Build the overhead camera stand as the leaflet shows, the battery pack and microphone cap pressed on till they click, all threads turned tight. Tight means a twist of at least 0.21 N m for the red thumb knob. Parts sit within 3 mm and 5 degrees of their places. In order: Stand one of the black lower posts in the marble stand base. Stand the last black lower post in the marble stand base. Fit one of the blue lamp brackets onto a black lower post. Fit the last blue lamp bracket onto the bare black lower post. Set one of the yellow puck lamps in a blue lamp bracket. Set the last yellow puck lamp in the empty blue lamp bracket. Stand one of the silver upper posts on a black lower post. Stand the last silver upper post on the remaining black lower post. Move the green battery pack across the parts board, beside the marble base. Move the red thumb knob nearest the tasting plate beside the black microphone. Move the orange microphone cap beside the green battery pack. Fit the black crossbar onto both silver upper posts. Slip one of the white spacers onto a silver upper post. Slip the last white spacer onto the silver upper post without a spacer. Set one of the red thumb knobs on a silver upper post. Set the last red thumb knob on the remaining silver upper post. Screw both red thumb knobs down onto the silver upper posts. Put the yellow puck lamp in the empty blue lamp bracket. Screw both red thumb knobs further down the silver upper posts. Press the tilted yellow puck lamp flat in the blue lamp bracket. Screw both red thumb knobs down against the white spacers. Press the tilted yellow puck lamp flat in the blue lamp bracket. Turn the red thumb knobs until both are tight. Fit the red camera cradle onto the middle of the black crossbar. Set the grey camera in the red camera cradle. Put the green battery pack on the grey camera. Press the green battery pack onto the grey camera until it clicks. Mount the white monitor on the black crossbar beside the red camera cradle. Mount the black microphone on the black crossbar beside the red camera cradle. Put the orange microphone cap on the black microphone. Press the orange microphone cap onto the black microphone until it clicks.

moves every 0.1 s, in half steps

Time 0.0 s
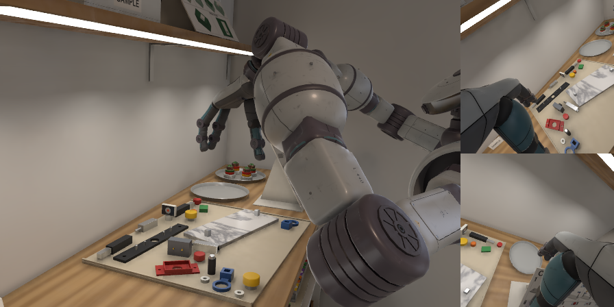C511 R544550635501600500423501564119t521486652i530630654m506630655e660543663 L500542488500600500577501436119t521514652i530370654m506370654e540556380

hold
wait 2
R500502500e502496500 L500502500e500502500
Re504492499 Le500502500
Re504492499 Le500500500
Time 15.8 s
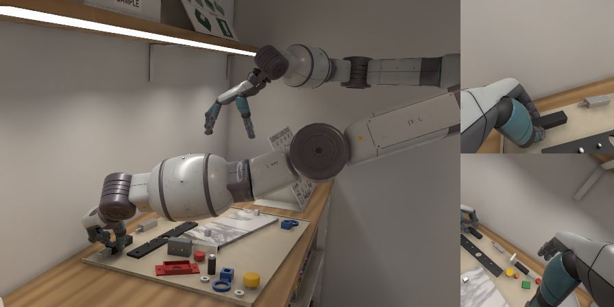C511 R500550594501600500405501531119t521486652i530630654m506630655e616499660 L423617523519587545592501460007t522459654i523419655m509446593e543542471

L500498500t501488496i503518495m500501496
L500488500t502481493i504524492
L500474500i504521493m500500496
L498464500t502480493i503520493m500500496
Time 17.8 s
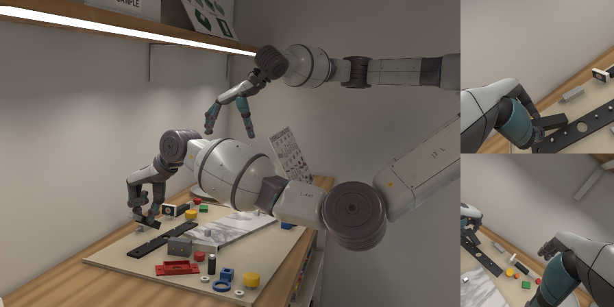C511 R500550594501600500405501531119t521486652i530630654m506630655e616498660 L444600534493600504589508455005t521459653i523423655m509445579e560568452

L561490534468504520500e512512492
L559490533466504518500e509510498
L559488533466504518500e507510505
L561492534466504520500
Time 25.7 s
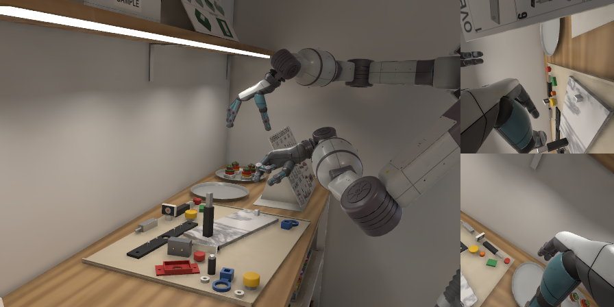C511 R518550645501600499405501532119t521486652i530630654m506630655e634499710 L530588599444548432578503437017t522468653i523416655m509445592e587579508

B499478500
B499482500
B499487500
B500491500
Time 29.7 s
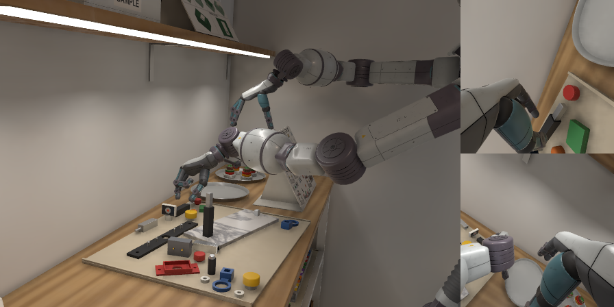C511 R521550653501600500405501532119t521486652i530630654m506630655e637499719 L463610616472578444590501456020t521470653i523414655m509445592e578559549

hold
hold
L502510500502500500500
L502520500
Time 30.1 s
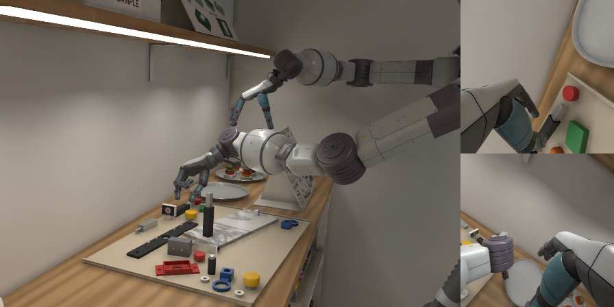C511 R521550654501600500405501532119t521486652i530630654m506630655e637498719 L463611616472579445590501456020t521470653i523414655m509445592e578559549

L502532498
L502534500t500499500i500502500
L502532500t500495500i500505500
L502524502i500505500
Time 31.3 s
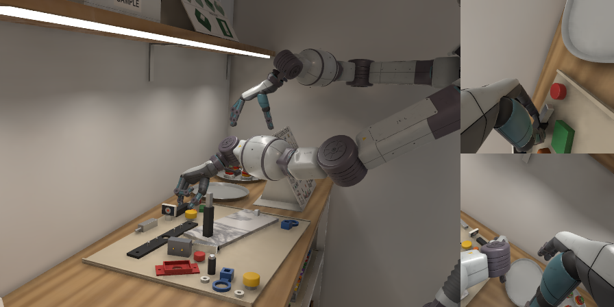C511 R521550654501600500405501532119t521486652i530630654m506630655e637499719 L463617616472579445590501456007t522462653i524425655m509446590e579561551

L500464500m500500496
L500464500t502479494m500500496
L500476500m500500496
Lm500500496
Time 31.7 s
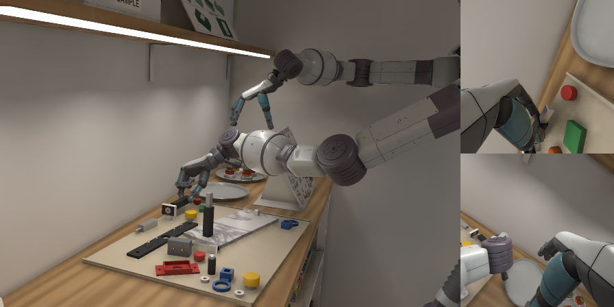C511 R521550653501600500405501532119t521486652i530630654m506630655e637498719 L463611616472579445590501456006t521461653i526425655m509446585e578560549

hold
Lt503480494m500500496
L500496500
L504484503502500498500
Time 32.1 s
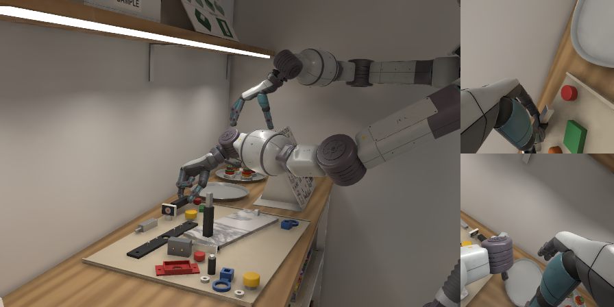C511 R521550654501600500405501532119t521486652i530630654m506630655e637498719 L463611616472579445590501456006t521461653i526425655m509446581e578560549

L511472504505500497500m500499498
L525466509514500492500
L538470513521502486500
L550474517528502483500e507522463
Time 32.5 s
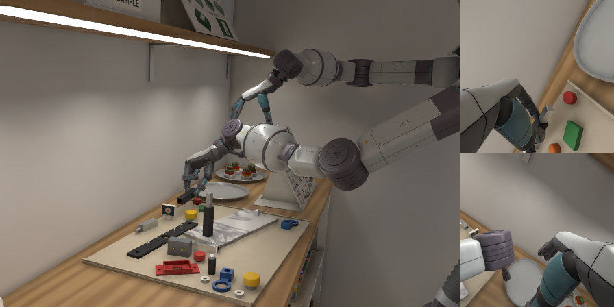C511 R521550654501600500405501532119t521486652i530630654m506630655e637498719 L470605619477586455589500455006t521461653i526425655m509445579e579562545

L555476520532502481500
L559480521532502479500
L559484521532502479500t504480494m500499499
L558486519532502479500
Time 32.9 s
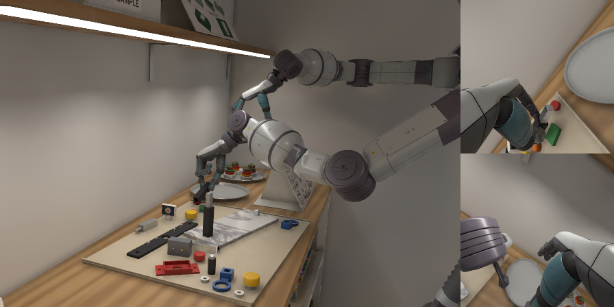C511 R521550653501600500405501532119t521486652i530630654m506630655e637498719 L482601624489597477588499453007t522461653i526425655m509444578e582568538

L555488512533502477500
L554488506533502477500e517528462
L553488498533502477500e508518443
L551488489533502477500e513520441
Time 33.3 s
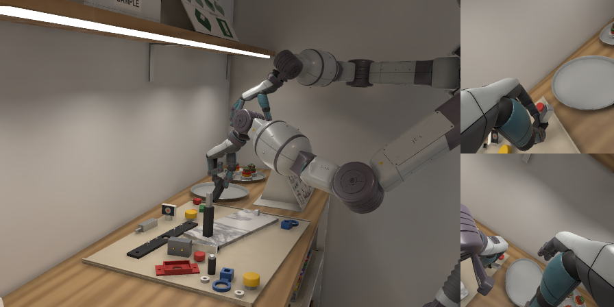C511 R521550654501600500405501532119t521486652i530630654m506630655e637499719 L495599626504600500587497451007t522461653i526425655m509444578e586574529

L550488485535502478500e525528450
L549490478535502478500
L548492470533502477500
L546492462531502477500t505480494
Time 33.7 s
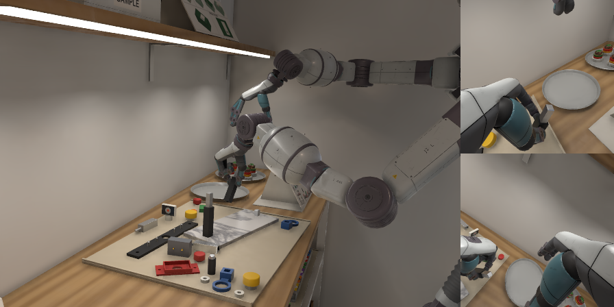C511 R521550654501600500405501532119t521486652i530630654m506630655e637499719 L506596622518595523586496449007t522461653i526425655m509444578e592581519

L545494455531502475500
L542494449533502476500
L540494448533502477500
L540496450531502477500
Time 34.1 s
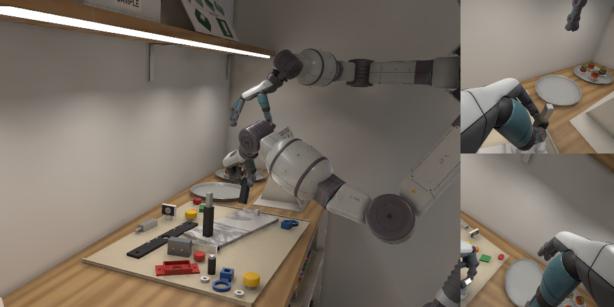C511 R521550653501600500405501532119t521486652i530630654m506630655e637499719 L515594613533584543584495446007t523462653i526425655m509444578e602588509

L537498452528502479500
L535500455524502480500
L530504461521502484500
L523508472517500487500
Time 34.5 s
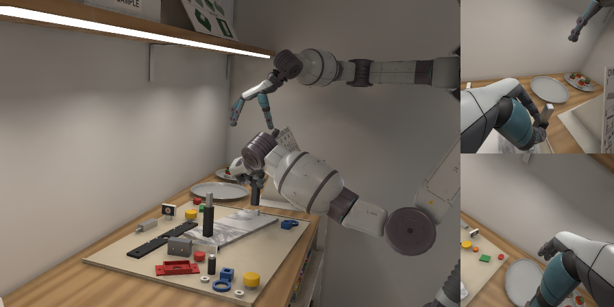C511 R521550653501600500405501532119t521486652i530630654m506630655e637499719 L522594604543570556583494444007t523462653i526425655m509444578e611593502

L516514481512500490500
hold
L502504498
hold
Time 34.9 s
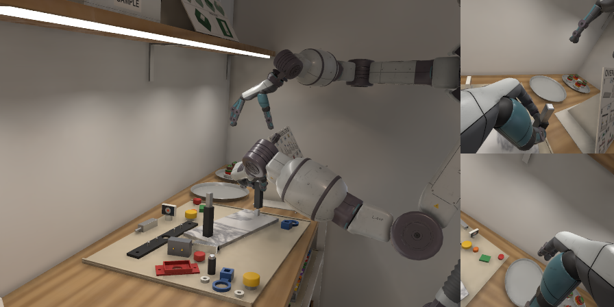C511 R521550654501600500405501532119t521486652i530630654m506630655e637498719 L524595603545567559583493444007t523462653i526425655m509444578e614595501

hold
hold
hold
L500500498
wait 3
L500502498504502501500
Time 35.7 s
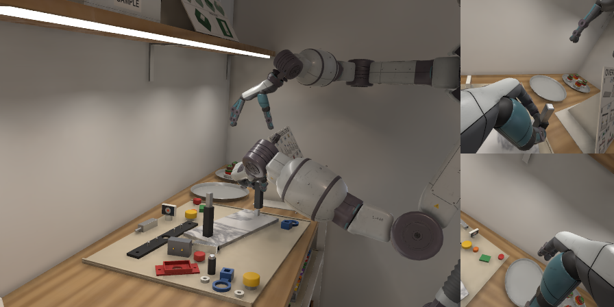C511 R521550653501600500405501532119t521486652i530630654m506630655e637499719 L524595603545567559583493444007t523462653i526425655m509444578e614595500

L498506498506502503500
L498510498506502503500
L498508500
L500510500
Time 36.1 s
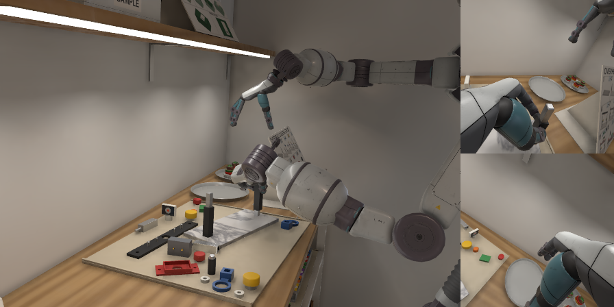C511 R521550653501600500405501532119t521486652i530630654m506630655e637499719 L524597602545566560582496443007t523462653i526425655m509444578e615596501

L500510500
L500508500
hold
hold
hold
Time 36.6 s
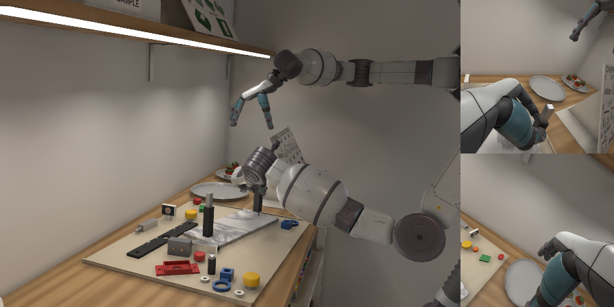C511 R521550653501600500405501532119t521486652i530630654m506630655e637499719 L524599602545566560582496443007t523462653i526425655m509444578e616596501

L500512500
L500522500
L502518500
hold
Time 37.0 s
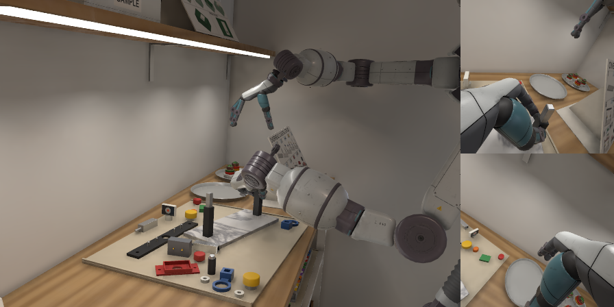C511 R521550653501600500405501532119t521486652i530630654m506630655e637499719 L524602602545566560582496443007t523462653i526425655m509444578e617597501

hold
L500500498
hold
Lt505480494i501520493
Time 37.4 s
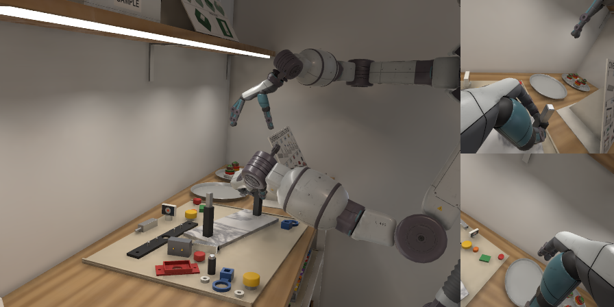C511 R521550654501600500405501532119t521486652i530630654m506630655e637499719 L524602602545566560582496443007t523462653i525425655m509444578e617597501

L500500500t503490497i500510497
L500502500t501500500i501500500
L502504500t500501500
Li501499500
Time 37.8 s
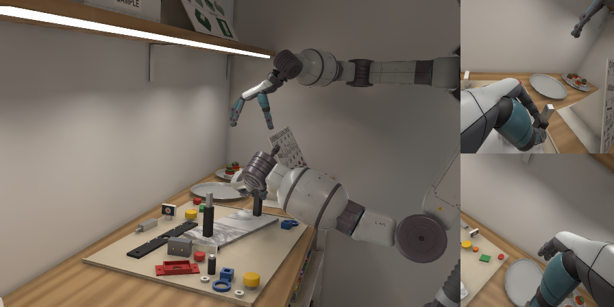C511 R521550653501600500405501532119t521486652i530630654m506630655e637499719 L524602602545566560582496443010t522463653i525424655m509444578e617597501

Lt500501500
L500502500i500499500
L495498493t500505500i499495500m500500501
L487494481t500506500i498492499m500501506
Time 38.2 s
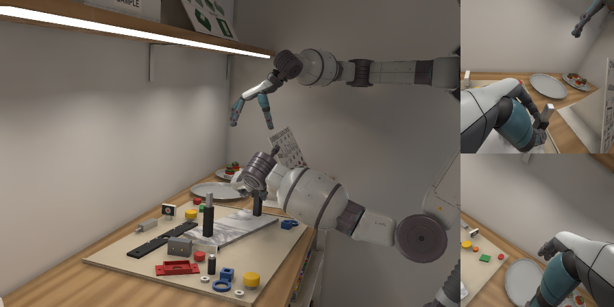C511 R521550654501600500405501532119t521486652i530630654m506630655e637499719 L523602601545566560582496443014t522466653i525420655m509444579e617597501

L477488467500500502500t500504500m500501507
L473486457497500504500t499501500i498497500m500500507
L486490457491500506500t499501500i499498500m500500507
L510496467481500513500t499504500i499496500m499500507
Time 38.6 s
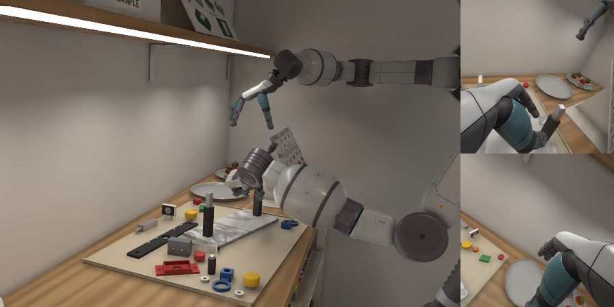C511 R521550653501600500405501532119t521486652i530630654m506630655e637498719 L520600593543570557582497443019t521469653i523414655m509445589e614594496

L532504479474500518500m500501505
L545508488472498521500m500500502
L550510491469498523500m500500501
L552512491469498523500
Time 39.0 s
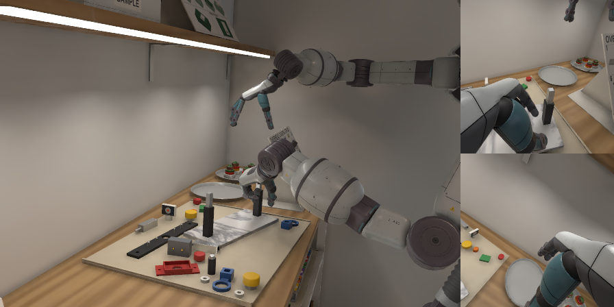C511 R521550654501600500405501532119t521486652i530630654m506630655e637499719 L529603590529586541583498445024t521473653i522411655m509445592e619595487

L552512491469500523500e525504474
L552514493470500521500
L552514493470498521500
L552514493467498523500
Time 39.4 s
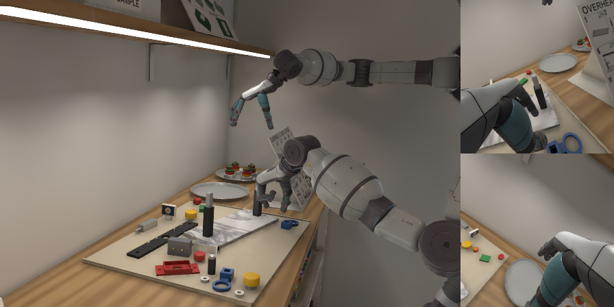C511 R521550654501600500405501532119t521486652i530630654m506630655e637499719 L539606587514597521584499446024t521473653i522411655m509445592e624595482

L552514495470500521500
L545512496472500517500
L538512495479500514500
L527508497484500511500
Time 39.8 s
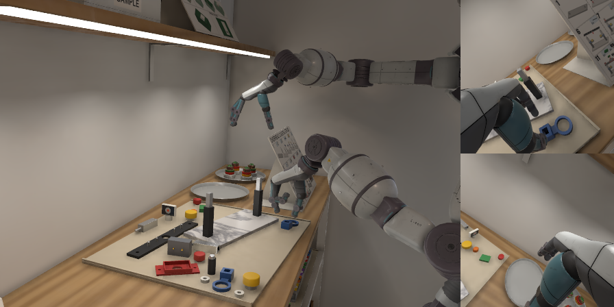C511 R521550654501600500405501532119t521486652i530630654m506630655e637499719 L548609585501600503585501447024t521473653i522411655m509445592e628596480

L515506497491500506500
L506502499
L502502500498500500500
hold
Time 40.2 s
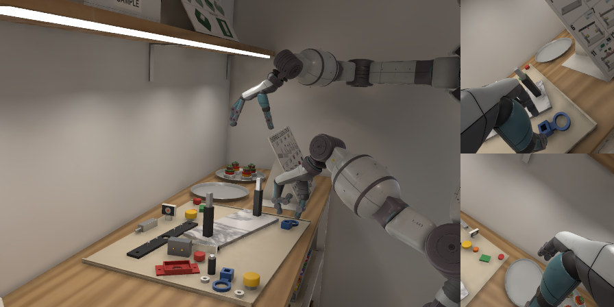C511 R521550653501600500405501532119t521486652i530630654m506630655e637499719 L549610585499600500585501447024t521473653i522411655m509445592e629596480

hold
L498510500
L498522500
L500532500
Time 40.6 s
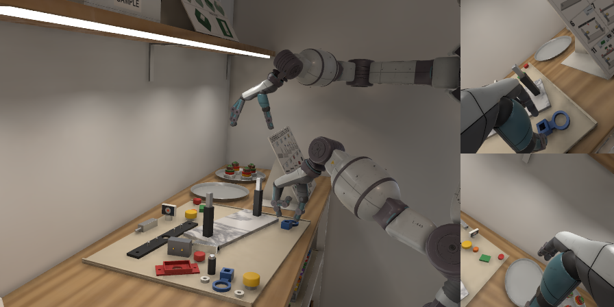C511 R521550653501600500405501532119t521486652i530630654m506630655e637499719 L549613585499600500585501447024t521473653i522411655m509445592e629597480

L500534502t500498500i500501500
L500530500t500495500i500504500
L500524500
L500512500t500495500i500504500
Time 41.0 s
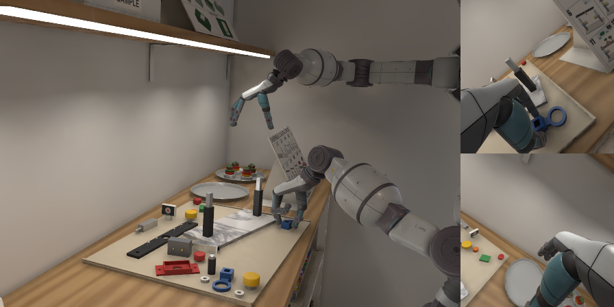C511 R521550653501600500405501532119t521486652i530630654m506630655e637499719 L549619585499600500585501447018t521468653i522414655m509445592e632598479

Lt500496500i500504500
Lt500496500i500504500
Lt500496500i500504500
Lt500496500i500505500
Lt500498499i500502499
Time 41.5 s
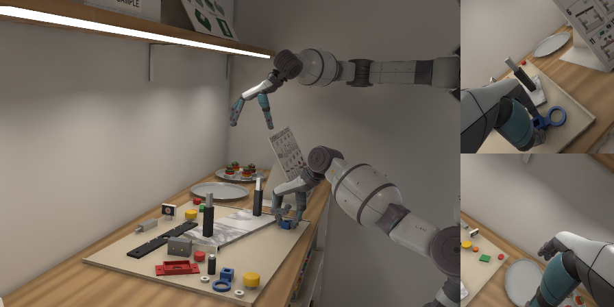C511 R521550653501600500405501532119t521486652i530630654m506630655e637499719 L549619585499600500585501447012t521464653i523418655m509445592e632598479

Lt501493498i501507498m500500498
L500498500t501488497i502512497m500501496
L500486500t501487497i502513497
L500474500t501487497m500500496
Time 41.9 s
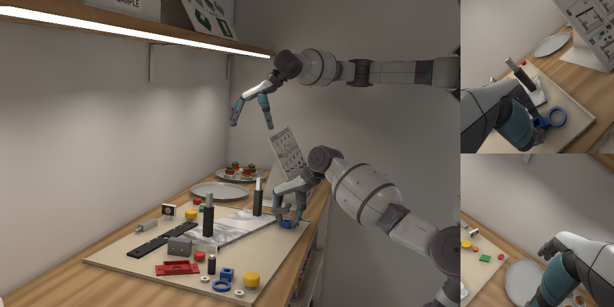C511 R521550653501600500405501532119t521486652i530630654m506630655e637499719 L549618585499600500585501447010t521463653i523420655m509446589e632598479

L500466500i502513496m500500496
L500466500t502487496m500500496
L500478500m500500496
L500492500
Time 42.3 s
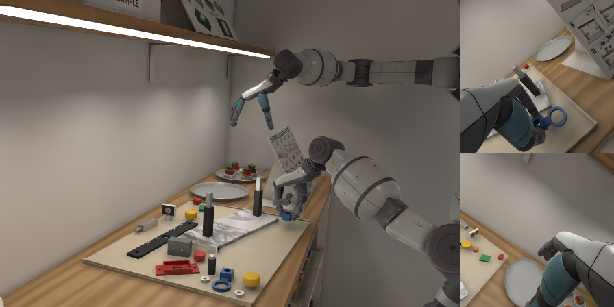C511 R521550654501600500405501532119t521486652i530630654m506630655e637498719 L549611585499600500585501447010t521463653i523420654m509446584e629597480

Li502513497m500500496
hold
L500498500m500499497
L496486499
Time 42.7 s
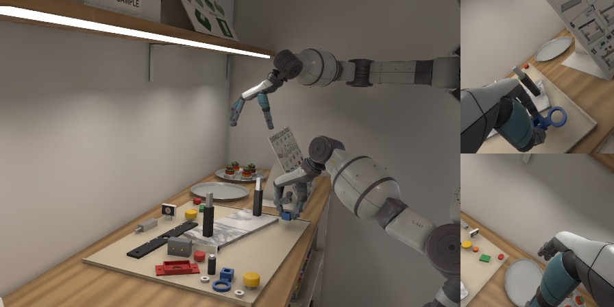C511 R521550653501600500405501532119t521486652i530630654m506630655e637499719 L549611585499600500585501447010t521463653i524420655m509445580e629597480

L489472496
L470462484500502500500
L452458475
L431454465500502498500
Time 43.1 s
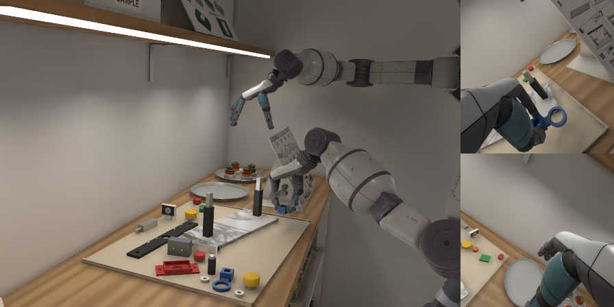C511 R521550654501600500405501532119t521486652i530630654m506630655e637498719 L543604582499600500584501446010t521463653i524420655m509445579e624594479

L418454459500504498500
L411458455
L411462455500502500500
L411462455500502500500
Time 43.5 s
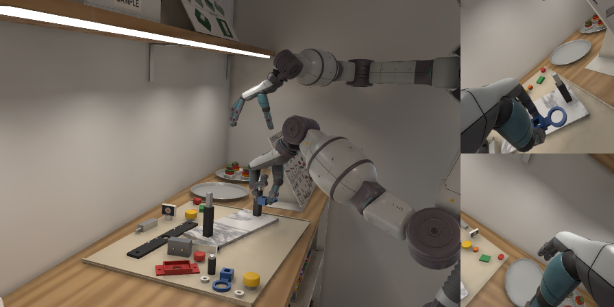C511 R521550653501600500405501532119t521486652i530630654m506630655e637499719 L525595573500600500583500445010t521463653i524420655m509445579e612587477

L411462453500504500500
L411462455
L413462456502502500500
L413462456502502500500
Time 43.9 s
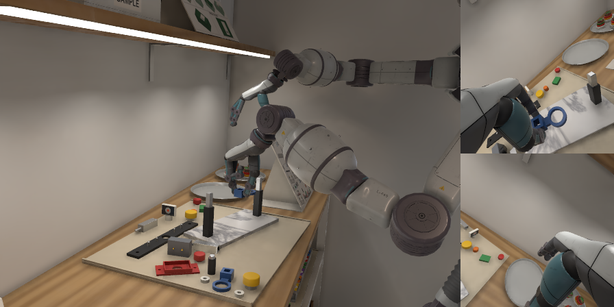C511 R521550653501600500405501532119t521486652i530630654m506630655e637499719 L506586563500600500582500443010t521463653i524420655m509445579e602578476

L416466458500504500500
L423472464
L435478468
L452490475
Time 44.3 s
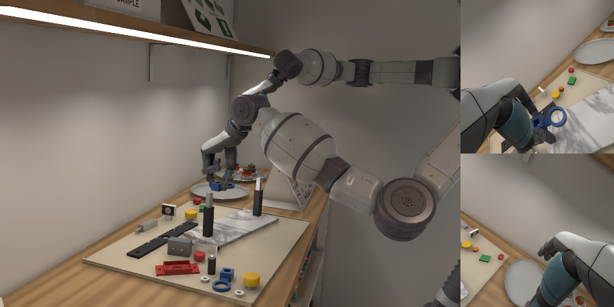C511 R521550653501600500405501532119t521486652i530630654m506630655e637498719 L490580555501600500581499441010t521463653i524420655m509445579e593571477

L468500484500502502500
L485504491
hold
hold
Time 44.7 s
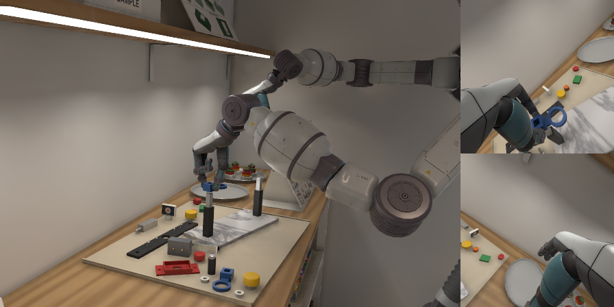C511 R521550653501600500405501532119t521486652i530630654m506630655e637499719 L486580553501600500580500441010t521463653i524420655m509445579e592569477

hold
L500504500
L500506500502498500500
L500510500
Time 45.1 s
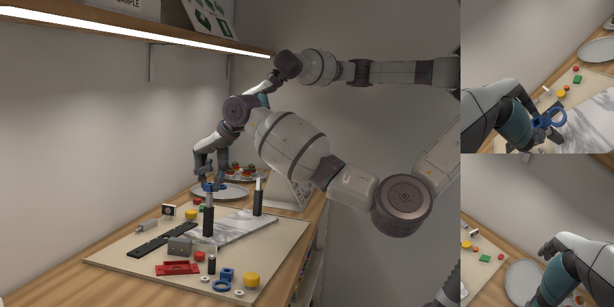C511 R521550654501600500405501532119t521486652i530630654m506630655e637499719 L486581553500600501581500441010t521463653i524420655m509445579e592570477

L500512500
L500512502
L500510502
L500506500
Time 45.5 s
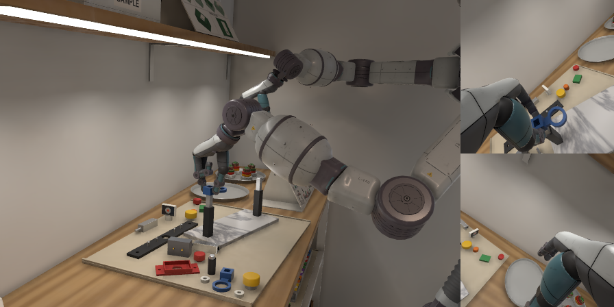C511 R521550653501600500405501532119t521486652i530630654m506630655e637499719 L486583553500600501581500441010t521463653i524420655m509445579e593571478

hold
hold
hold
L500510500t503487497m500499499
L500522500
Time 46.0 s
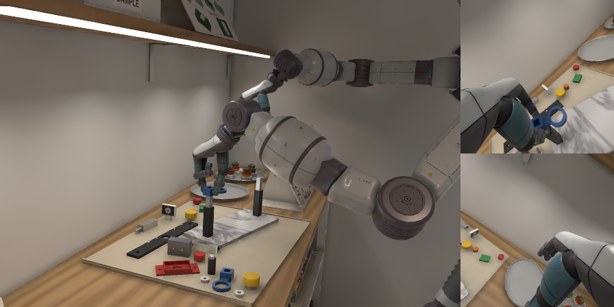C511 R521550653501600500405501532119t521486652i530630654m506630655e637498719 L486584553500600501581501441011t522463653i524420655m509444579e593571477

L502530500
L500530500
L500530500
L502526500500500502500
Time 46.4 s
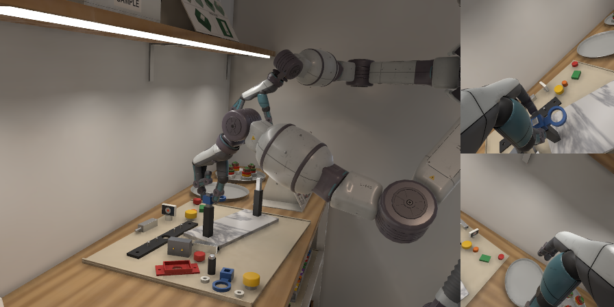C511 R521550653501600500405501532119t521486652i530630654m506630655e637499719 L486590553500600501581500441011t522463653i524420655m509444578e595573477

hold
L500504500
hold
hold
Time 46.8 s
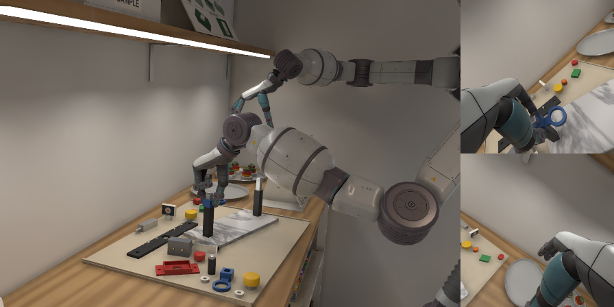C511 R521550653501600500405501532119t521486652i530630654m506630655e637498719 L486592553499600501581501441011t522463653i524420655m509444578e596574477

L500504500t501490498i501510497
L500506500500502500500t500497499i500503499
Lt500501500i500499500
hold
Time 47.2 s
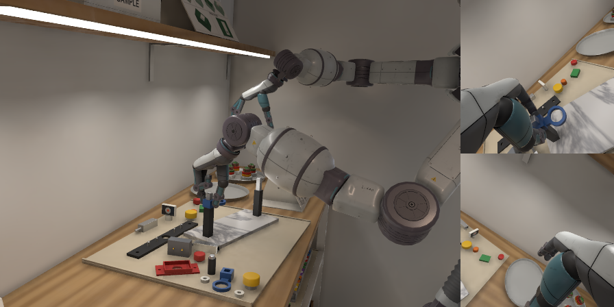C511 R521550654501600500405501532119t521486652i530630654m506630655e637498719 L486593553499600501580501441013t522464653i523419655m509444578e596574477

Li500499500
L500498500t500501500
L498484498500500502500t500503500i500497500
L495470493500504502500t500507500i499494500m500501504
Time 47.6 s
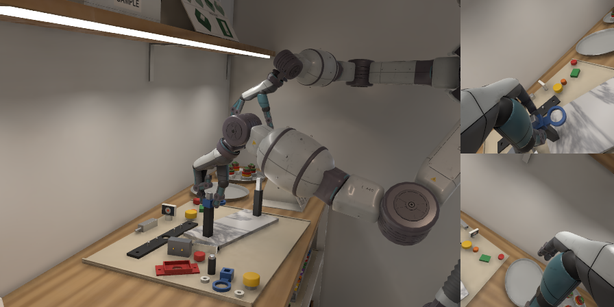C511 R521550653501600500405501532119t521486652i530630654m506630655e637499719 L485592553499600501580501441015t522466653i523417655m509444578e596574477

L489468474497514506500i499495500m500502509
L482476454494524509500i499498500m500502509
L475494436492530511500m500501508
L472510430490534510500t499500500m500500503
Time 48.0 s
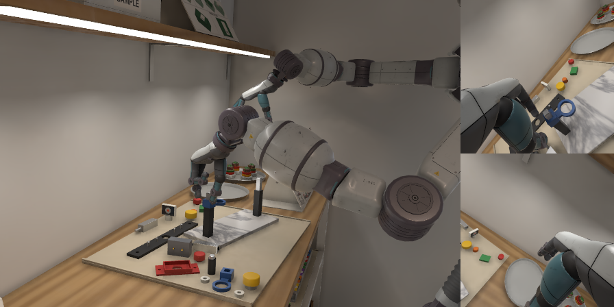C511 R521550654501600500405501532119t521486652i530630654m506630655e637499719 L482587544493600497570503429022t522471653i522412655m509446588e595569471

L475520426490536512500m500500503
L478524429492538513500m500500503
L488526431494536513500
L498526433493536515500m500499502
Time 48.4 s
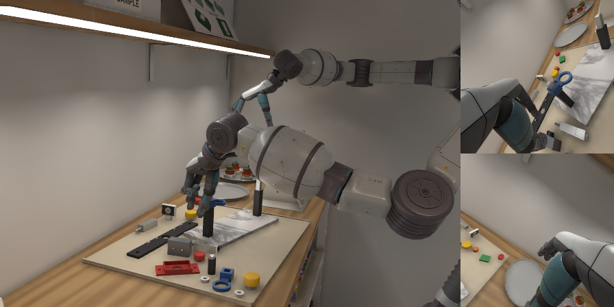C511 R521550654501600500405501532119t521486652i530630654m506630655e637499719 L477592529482598494549503413022t521471653i522413655m509446592e596564463

L512528435493536515500
L520528437495536515500
L528530438495536515500
L534528439497536514500
